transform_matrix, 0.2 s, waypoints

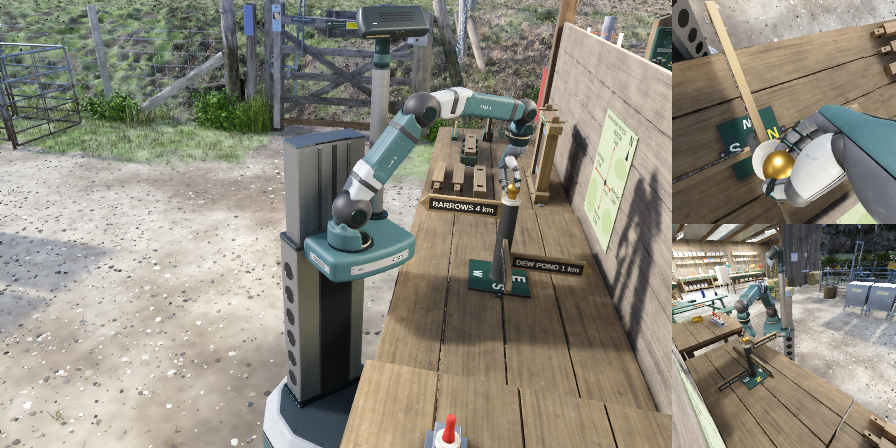R 199 520 341, 57 -21 -80, -75 27 -60, 33, tips 14 22 124, 21 70 125, 4 71 125. Base. Camera 1152 -734 931, -76 47 -44, 53 85 1
matrix: -0.339 -0.752 0.566 0.199 -0.941 0.269 -0.206 0.520 0.002 -0.602 -0.799 0.341; gripper: 0.033; thumb: 0.014 0.022 0.124; index: 0.021 0.070 0.125; middle: 0.004 0.071 0.125
base: 0.000 0.000 0.000

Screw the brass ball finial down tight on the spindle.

matrix: -0.958 -0.229 0.173 0.197 -0.287 0.765 -0.577 0.524 0.000 -0.602 -0.798 0.341; gripper: 0.018; thumb: 0.018 0.037 0.121; index: 0.020 0.062 0.124; middle: 0.004 0.066 0.124
